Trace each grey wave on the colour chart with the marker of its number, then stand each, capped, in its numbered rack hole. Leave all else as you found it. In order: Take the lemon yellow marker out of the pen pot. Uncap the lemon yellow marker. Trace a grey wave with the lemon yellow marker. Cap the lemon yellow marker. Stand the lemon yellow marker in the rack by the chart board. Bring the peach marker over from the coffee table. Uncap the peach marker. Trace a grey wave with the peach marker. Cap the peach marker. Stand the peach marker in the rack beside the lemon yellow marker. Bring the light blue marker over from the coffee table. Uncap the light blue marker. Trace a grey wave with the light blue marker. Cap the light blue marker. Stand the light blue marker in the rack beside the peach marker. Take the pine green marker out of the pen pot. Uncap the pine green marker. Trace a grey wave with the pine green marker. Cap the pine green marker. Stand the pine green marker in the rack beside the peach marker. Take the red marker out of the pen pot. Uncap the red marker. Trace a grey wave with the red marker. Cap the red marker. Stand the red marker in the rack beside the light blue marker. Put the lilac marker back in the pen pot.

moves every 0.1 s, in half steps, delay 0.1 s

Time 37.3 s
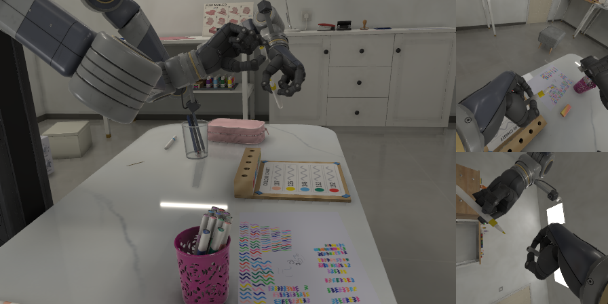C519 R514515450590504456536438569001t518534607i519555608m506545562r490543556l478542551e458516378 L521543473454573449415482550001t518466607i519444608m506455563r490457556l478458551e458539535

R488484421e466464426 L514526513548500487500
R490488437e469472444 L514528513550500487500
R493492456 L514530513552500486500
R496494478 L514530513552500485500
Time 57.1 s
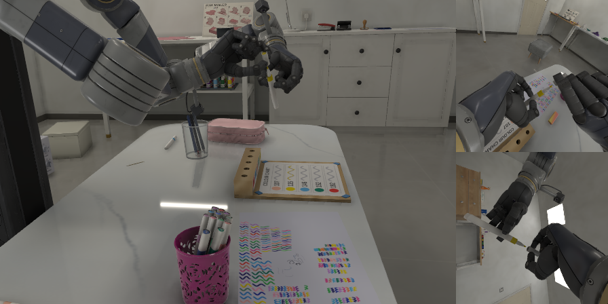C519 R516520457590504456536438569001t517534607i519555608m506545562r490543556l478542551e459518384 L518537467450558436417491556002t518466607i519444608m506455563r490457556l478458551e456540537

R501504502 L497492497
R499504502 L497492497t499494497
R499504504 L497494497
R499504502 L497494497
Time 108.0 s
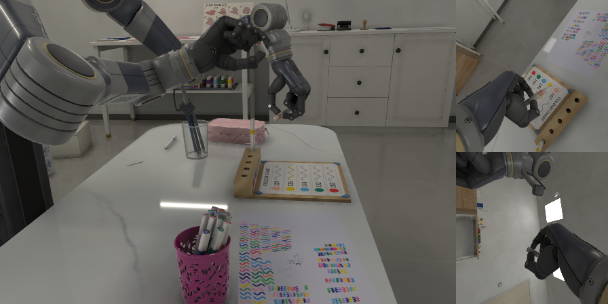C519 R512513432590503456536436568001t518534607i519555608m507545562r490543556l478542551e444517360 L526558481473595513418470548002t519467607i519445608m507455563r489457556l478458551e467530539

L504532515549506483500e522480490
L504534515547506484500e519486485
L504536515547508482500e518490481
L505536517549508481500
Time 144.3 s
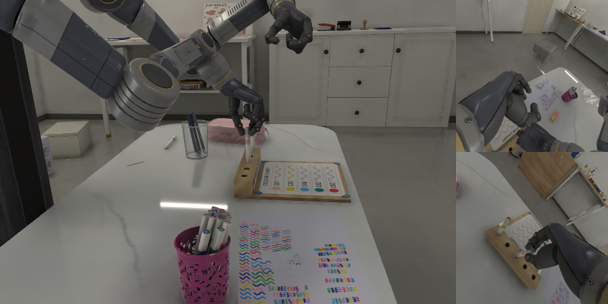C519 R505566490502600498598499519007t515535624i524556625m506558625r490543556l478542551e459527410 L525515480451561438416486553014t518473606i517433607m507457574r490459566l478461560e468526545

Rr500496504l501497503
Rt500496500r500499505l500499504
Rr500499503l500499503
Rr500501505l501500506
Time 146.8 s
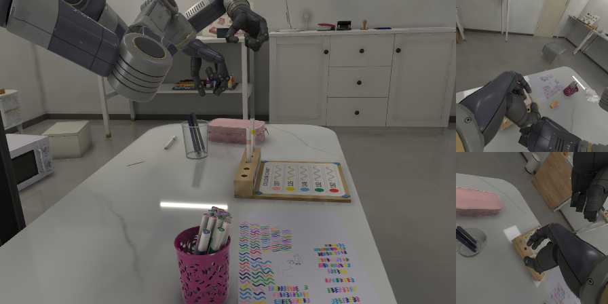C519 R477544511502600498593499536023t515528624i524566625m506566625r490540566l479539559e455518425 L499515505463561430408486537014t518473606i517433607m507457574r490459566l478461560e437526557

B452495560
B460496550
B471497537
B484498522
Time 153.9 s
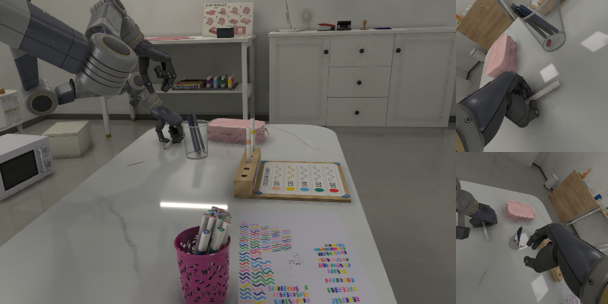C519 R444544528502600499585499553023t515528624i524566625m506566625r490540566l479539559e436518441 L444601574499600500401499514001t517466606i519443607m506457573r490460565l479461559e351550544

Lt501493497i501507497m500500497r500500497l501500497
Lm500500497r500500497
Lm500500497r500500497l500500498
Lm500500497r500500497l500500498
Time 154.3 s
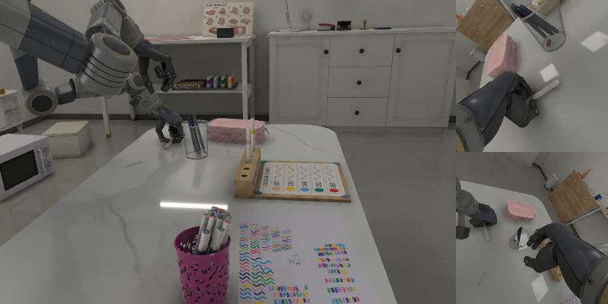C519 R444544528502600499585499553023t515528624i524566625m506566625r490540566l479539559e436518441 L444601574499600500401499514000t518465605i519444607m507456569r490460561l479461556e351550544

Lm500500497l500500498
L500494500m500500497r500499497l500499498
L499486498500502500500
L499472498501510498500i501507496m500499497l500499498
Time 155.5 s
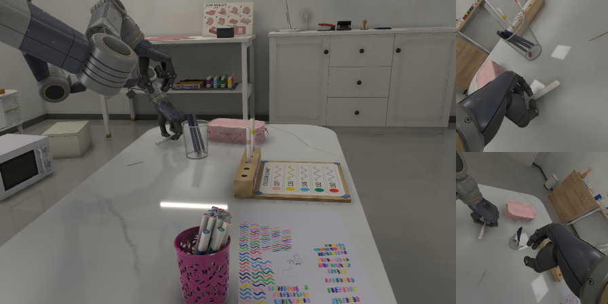C519 R445544528502600499585499553023t515528624i524566625m506566625r490540566l479539559e436518441 L444599574500600500420500560000t518465606i519444607m507455563r490458556l478459551e357543558

L499512498
L499504498
hold
hold
Lt500497499i501504498
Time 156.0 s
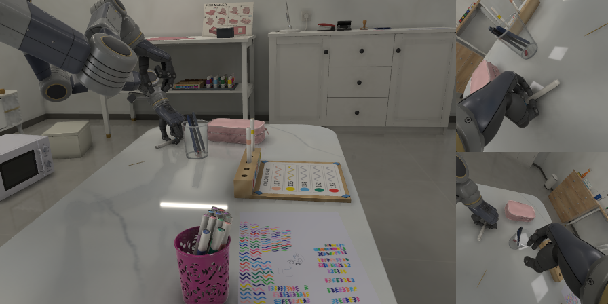C519 R444544528502600499585499553023t515528624i524566625m506566625r490540566l479539559e436518441 L444601574500600500421500562000t518465606i519444607m507455563r490458556l478459551e358542558

Lt499500500i500501500
Lt500502500i500498500
Lt500503501i499497500
Lt500504500i499496500
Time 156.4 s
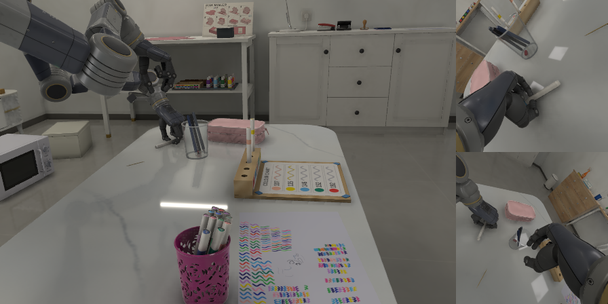C519 R444544528502600499585499553023t515528624i524566625m506566625r490540566l479539559e436518441 L444601574500600500421500562002t517466606i519443608m507455563r490458556l478459551e358542558

Lt500506501i499493500m500501503r500501502l500501501
Lt500504500i499492501m500500506r500503503l501502505
Lt500501500i499493501m500500506r500502506l500501504
Li499495501m500500506l500501503
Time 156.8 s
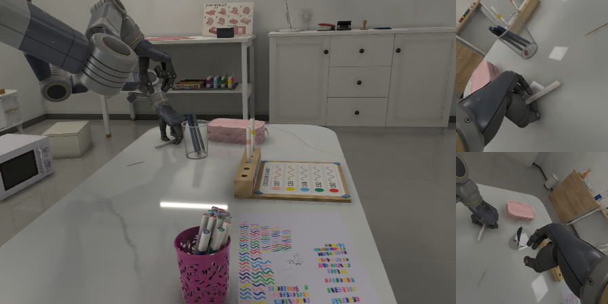C519 R444544528502600499585499553023t515528624i524566625m506566625r490540566l479539559e436518441 L444601574500600500421500562010t517472606i518436607m507456566r490459558l478460552e358542558

Lm500501505r500500503l501501504
L499494498t500501500i500496500m500501504r500500502l501501504
L499482498r500500502l501500504
L498464499i500501500r500500502l500500502
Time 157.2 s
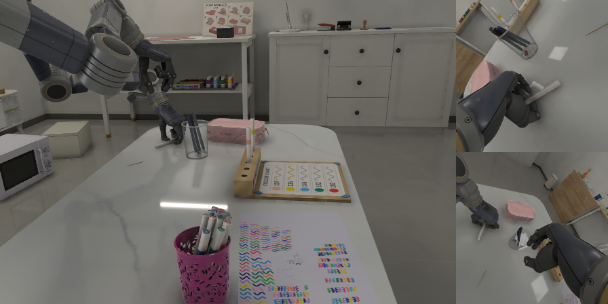C519 R444544528502600499585499553023t515528624i524566625m506566625r490540566l479539559e436518441 L444601574500600500421500562012t517471606i517433608m507457572r490460562l479461557e358542558

L498444499i500503500r500500502
L500428500m500499501r500500502e495486520
L500416500i500502500
L498422499
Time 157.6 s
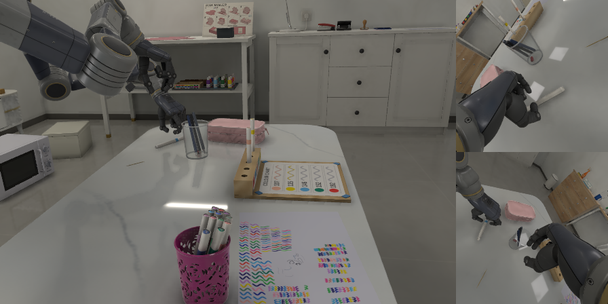C519 R444544528502600499585499553023t515528624i524566625m506566625r490540566l479539559e436518441 L444590574500600501421500562013t517472606i517433608m507457574r490460565l479461560e357541560

L498440499
L499464498
L499484498
hold
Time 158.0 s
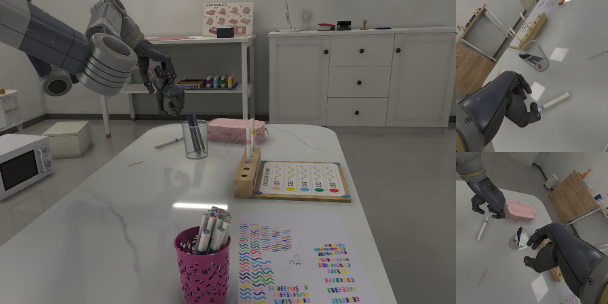C519 R444544528502600499585499553023t515528624i524566625m506566625r490540566l479539559e436518441 L444577574500600501421500562012t517472606i517434608m507456574r490460566l479461560e357539563

hold
hold
B502502500
B509506500
B519513500
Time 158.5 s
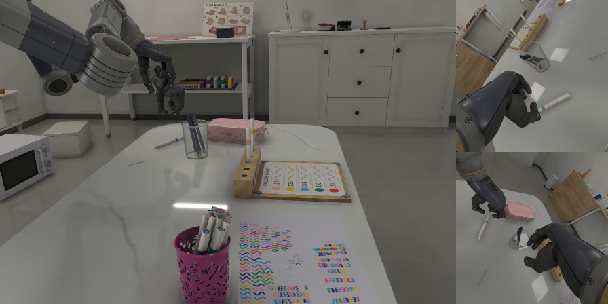C519 R445544528502600499585499553023t515528624i524566625m506566625r490540566l479539559e436518441 L444576574500600500421500562012t517472606i517434608m507456574r490460566l479461560e357539564

B529520500
B537526500
B543530500
B548534501
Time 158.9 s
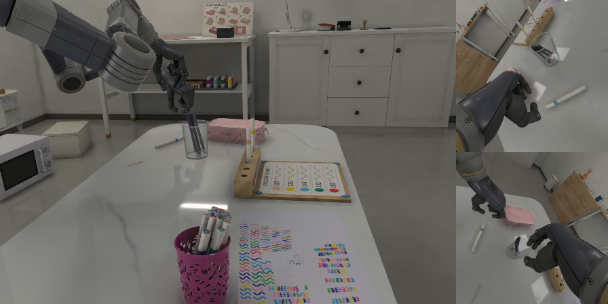C519 R454544538502600499585499553023t515528624i524566625m506566625r490540566l479539559e446518451 L454576585500600500421500562012t517472606i517434608m507456574r490460566l479461560e367539574

B551536501
B552536500
B551536500
B548534500
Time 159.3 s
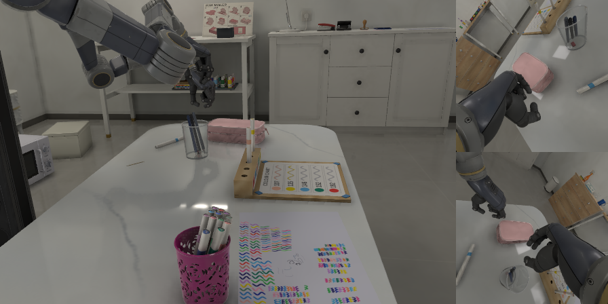C519 R473544559502600499584499554023t515528624i524566625m506566625r490540566l479539559e464518471 L472577605500600500421500561012t517472606i517434608m507456574r490460566l479461560e385539594

B543530500
B537526500
B530521501
B521514500
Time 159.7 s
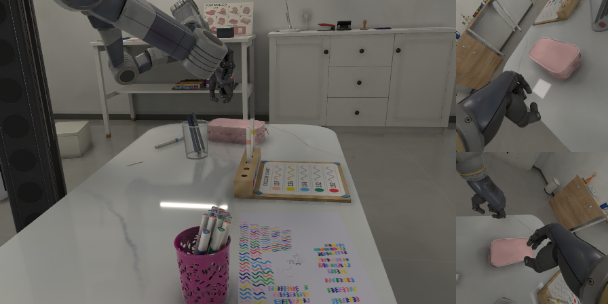C519 R489544576502600499584499554023t515528624i524566625m506566625r490540566l479539559e481518489 L488577623500600500421500561012t517472606i517434608m507456574r490460566l479461560e401539612

B510507500
hold
hold
hold
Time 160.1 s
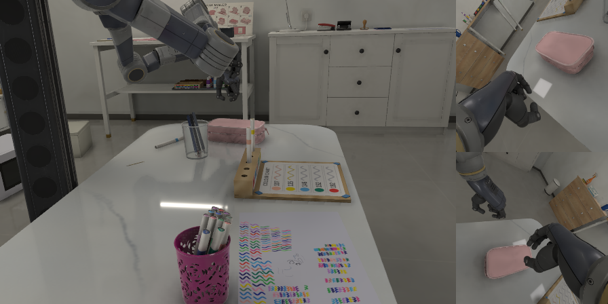C519 R493544582502600499584499554023t515528624i524566625m506566625r490540566l479539559e485518494 L493576628500600500421500561012t517472606i517434608m507456574r490460566l479461560e405539617

hold
hold
hold
hold
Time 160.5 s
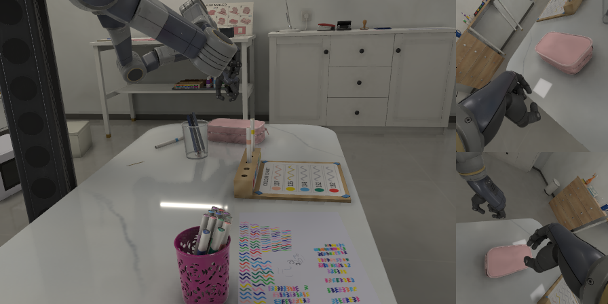C519 R493544581502600499584499554023t515528624i524566625m506566625r490540566l479539559e485518494 L493576628500600500421500561012t517472606i517434608m507456574r490460566l479461560e405539617

hold
Rt500496501i500506502m500497498
Rt500484502i498519503m499485486
Rt500470501i497531501m499477467
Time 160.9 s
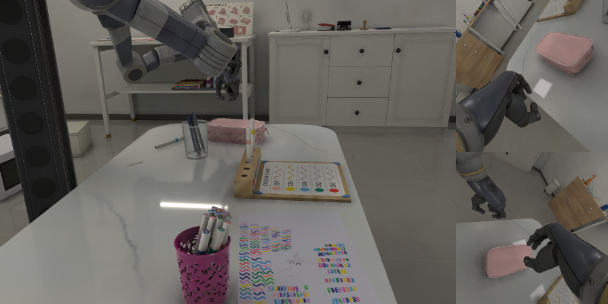C519 R493544581502600499584499554024t515527625i524567626m506565625r490540566l479539559e485518494 L493576628500600500421500561012t517472606i517434608m507456574r490460566l479461560e405539617

Rt500466498i494532497m500483456
Rt500475496i494521495m501493469
Rt500487497i495509497m501499486
Rm500500495
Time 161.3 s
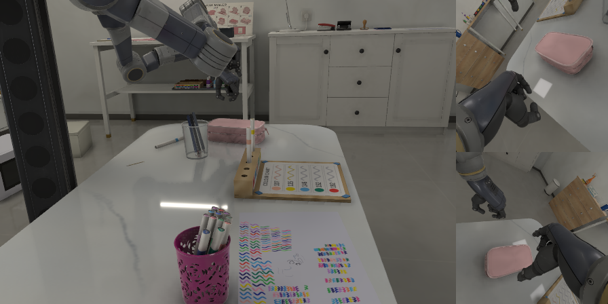C519 R493544581502600499584499554065t515493624i518602625m506543581r490540566l479539559e485518494 L493576628500600500421500561012t517472606i517434608m507456574r490460566l479461560e405539617

Rm500501496
hold
R498500499500498500500t500505501i499495501
R491506498500490500500t500512501i499489501m500500499
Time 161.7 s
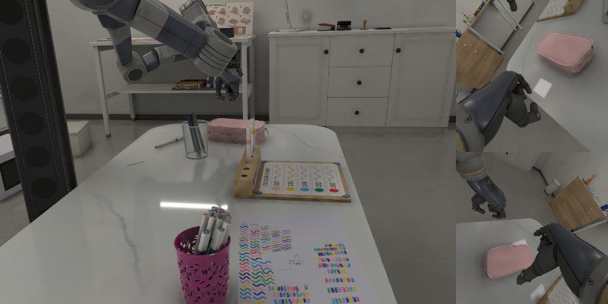C519 R493544581502600499584499554072t515488623i516605624m506543575r490540566l479539559e485518494 L493576628500600500421500561012t517472606i517434608m507456574r490460566l479461560e405539617

R483514498498480501500t500514501i500488501
R473522499498468501500t500512498i500487495
R467530498496458501500t500511492i500488488
R461534500496450501500t501513484i501487483
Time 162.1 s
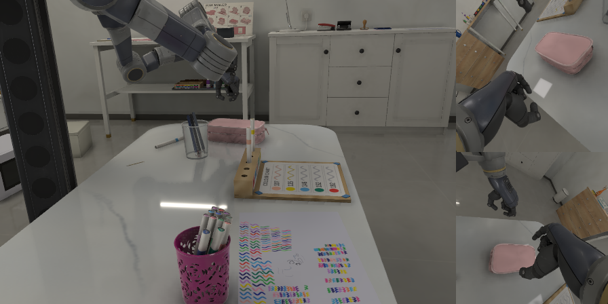C519 R490547582502600498575500566050t515502624i515590625m506543574r490540566l479539559e485520492 L493576628500600500421500561012t517472606i517434608m507456574r490460566l479461560e405539617

R459536500496448501500t501510485i501490487e502512475
R456536499496448501500t501511490i502490494e502508477
R458536498496448501500t501511496i501490499
R459536500496448501500t501510499i501495500
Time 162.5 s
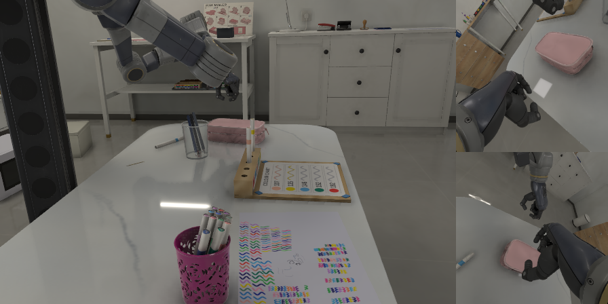C519 R480556582503600495540503592025t516518607i517573608m506543574r490540566l479539559e485523486 L493576628500600500421500561012t517472606i517434608m507456574r490460566l479461560e405539617

R459538500496448501500t501508499i501495500
R459538500496448501500t499496499i500499499
R459536500496448501500t499497499i500496498m500500498r500500498l500500499
R459536500496448501500t500500501i500498500m500500501r500501500l500500501
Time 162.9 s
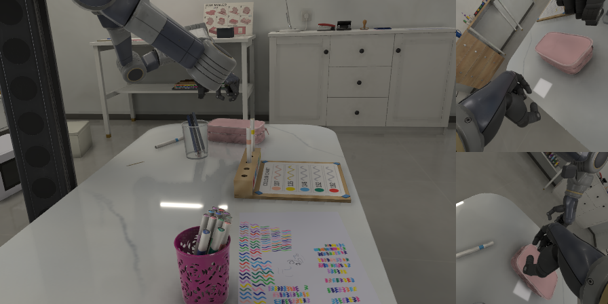C519 R471565582505600493501507600017t517524606i517567607m506543574r490540566l479539559e484525484 L493576628500600500421500561012t517472606i517434608m507456574r490460566l479461560e405539617

R459536500494448502500t501503500m500500501r500500501l500500501e500492516
R457536501494448502500t501504500m500500501r500500501e499492521
R459536502496448501500t500501499i500498500e494496524
R459538500496448501500t500503499i501496499m500500498r500500498l501500498e491498529
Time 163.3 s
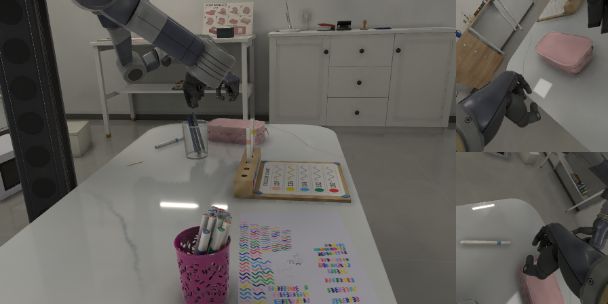C519 R462573583507599491462511592013t517526606i518566608m506543574r490540566l478539560e484524487 L493576628500600500421500561012t517472606i517434608m507456574r490460566l479461560e405539617

R459538500496450501500t500501500i500499500m500501500r500500499l501500500
R461538500496452501500t500503499i500498499m500500499r500500499l500500499
R467540500496458501500t500500501i499502501m500500501r500500501l500500501
R477546500498470501500
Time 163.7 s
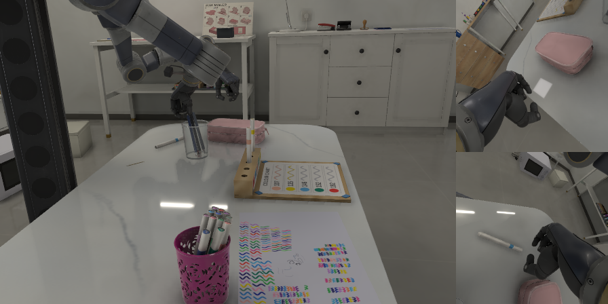C519 R453582583510599491431513571010t517529606i518564607m506544573r490540565l479539559e481524494 L493576628500600500421500561012t517472606i517434608m507456574r490460566l479461560e405539617

R487548497500482500500t500499501
R493538498i500501500
R498524499
R499510498
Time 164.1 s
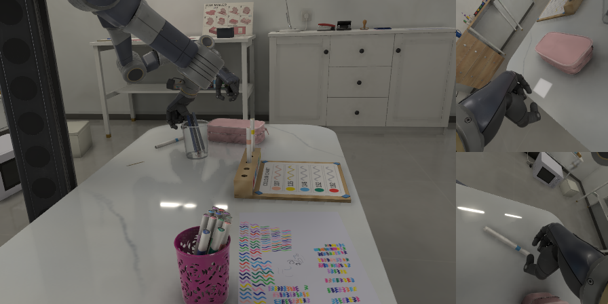C519 R451592583510599491423514563011t517528607i517565608m506543574r490540566l479539560e477526498 L493576628500600500421500561012t517472606i517434608m507456574r490460566l479461560e405539617

R499502498
hold
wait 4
R498506499
R497516497
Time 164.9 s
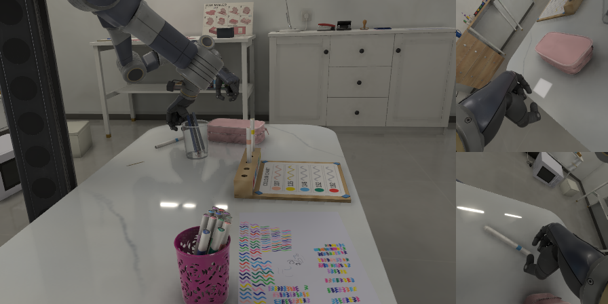C519 R451593583510599491423514563011t517528607i518566608m506543574r490540566l479539560e476527498 L493576628500600500421500561012t517472606i517434608m507456574r490460566l479461560e405539617

R497522495
R497526495
R499524496499500498500
R499520498e498498507
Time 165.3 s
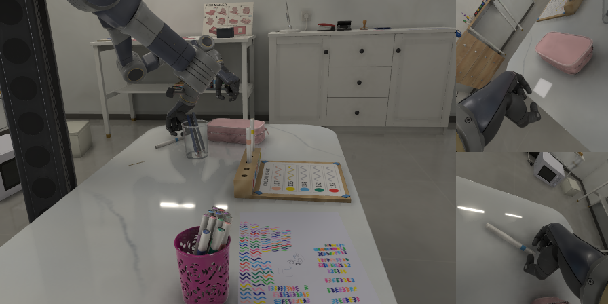C519 R450598582511599491423514563011t517528607i518566608m506543574r490540566l479539560e475529498 L493576628500600500421500561012t517472606i517434608m507456574r490460566l479461560e405539617

R498516499
R499510498
R499506498
hold
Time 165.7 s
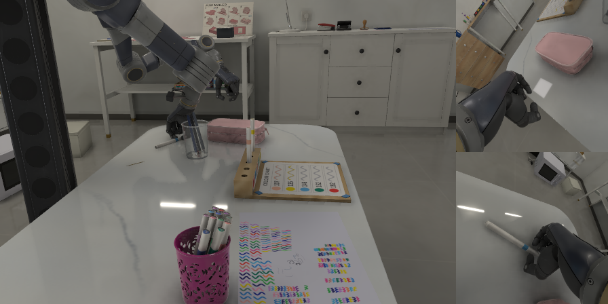C519 R450601582511599491424514563011t517528607i518565607m506543574r490540566l479539560e474529499 L493576628500600500421500561012t517472606i517434608m507456574r490460566l479461560e405539617

hold
Rt500504500i500498502
Rt500505500i500497502
Ri500496501
Rt500503500i500496501
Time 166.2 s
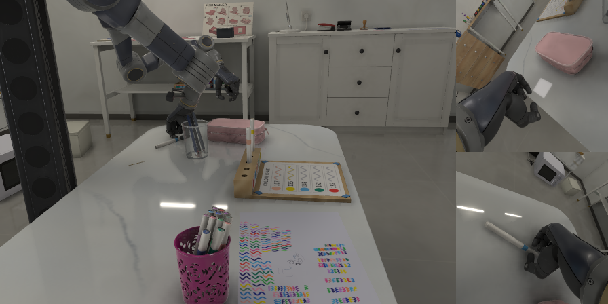C519 R450601583511599491423514563006t517532607i518562607m506543574r490540566l479539560e474529499 L493576628500600500421500561012t517472606i517434608m507456574r490460566l479461560e405539617

Ri500496501
Rt500502500i500496501
Rt500502500i500496501
Rt500503500i500498501
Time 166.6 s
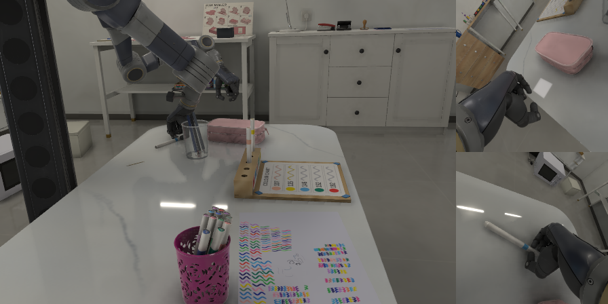C519 R450601583511599491424514563001t517534607i518558607m506543574r490540566l479539560e474529499 L493576628500600500421500561012t517472606i517434608m507456574r490460566l479461560e405539617

Rt500501498i500499499
Rt501503497i501496498m500500497r500500497l500500497
Rt501506496i501493496
Rt501506497m500500497r500500497l501500497
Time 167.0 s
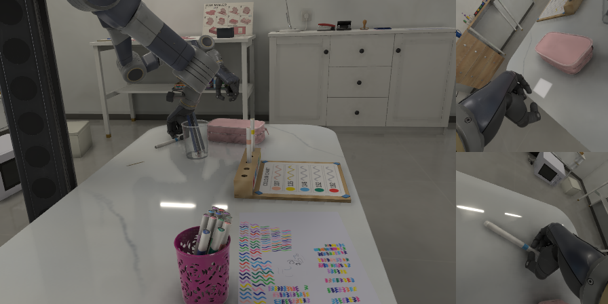C519 R450601583511599491424514563001t517535606i519557607m506543572r490540565l479539558e474529499 L493576628500600500421500561012t517472606i517434608m507456574r490460566l479461560e405539617

Rt501507497i501493497m500500497r500500497l501501498
Rm500500497r500500497l501501498
Rm500500497r500500497l500500498
Rm500500497r500500497l500500498
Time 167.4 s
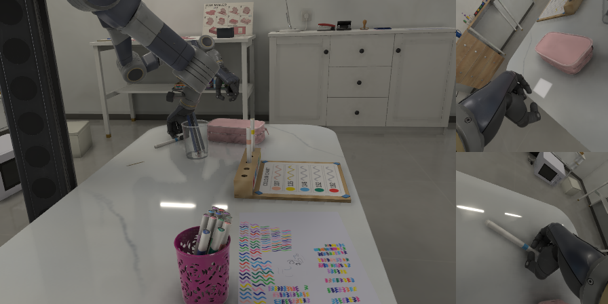C519 R450601583511599491424514563000t518535606i519557607m506544569r490540561l479540555e474529499 L493576628500600500421500561012t517472606i517434608m507456574r490460566l479461560e405539617

R501502496 L503498495498498501500t500502500i500498500
R501498496t500506497i501494498m500500497r500501497l500501498 L511494485494496502500
R501488496m500500497l500501498 L521488470488492503500t500501500i500499500
R499470498 L534484450479484506500
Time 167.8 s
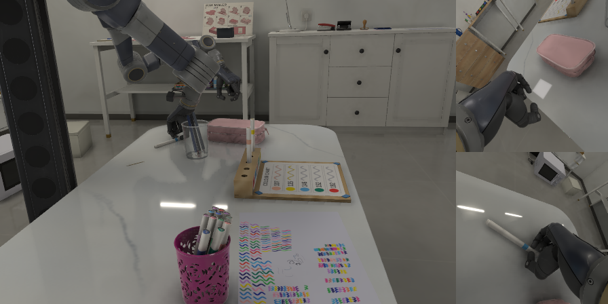C519 R450600582511599491424514563001t518535606i519557608m506544565r490541558l479541553e474529499 L494576626499600497420501560015t517474606i517432608m507456574r490460566l479461560e406539617

R499448498i501495497m500501498r499501499l500501499 L546478437473480507500
R503424497501502498500t500505498l500501499 L548470430470480510500
R511410493507506494500m500501499r499501499 L544462429470480512500
R522408488513512488500r500502499e538476463 L537454428470480512500e531494500
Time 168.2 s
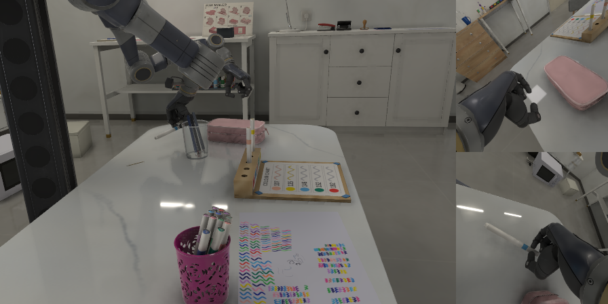C519 R451587582512599492425514564001t517535606i519557608m506544563r490542556l478542551e478526497 L504570611494597476412506546014t517473606i517433608m507456574r490460566l479461560e413539616

R530408482518518483500e540476455 L533448429471482514500e530492503
R536408480521520478500 L527444429471484516500e531490500
R540412479525522475500 L524440432471486516500e531490500
R540412479525524475500 L520434435473486517500
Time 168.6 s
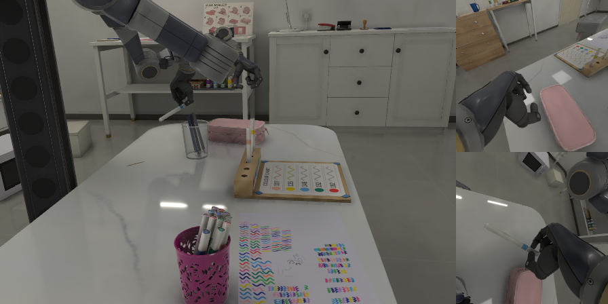C519 R459567579526596504436514576001t517535606i519557608m506545563r490543556l478542551e486521487 L511558595488588454406505533014t517473606i517433608m507456574r490460566l479461560e420537616

R540412477525524475500 L517432438476488519500
R542414479525524475500 L513428439476488519500
R542418479526524475500 L510426442478490518500
R544426478526524473500 L508428444478490518500
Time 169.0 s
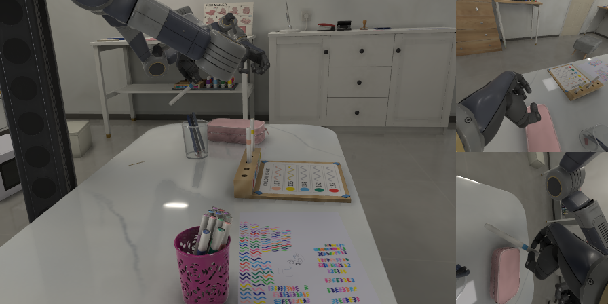C519 R469548575546588516454508588001t517535606i519557608m506545563r490543556l478542551e490519478 L515543581482575437403496524014t517473606i517433608m507456574r490460566l479461560e427534616

R546436478527526470500 L507436449480492518500
R550446479529528470500 L505454462485494512500e521484503
R552452478531530469500 L504470474491496506500
R552452478531530469500 L501486487495498503500
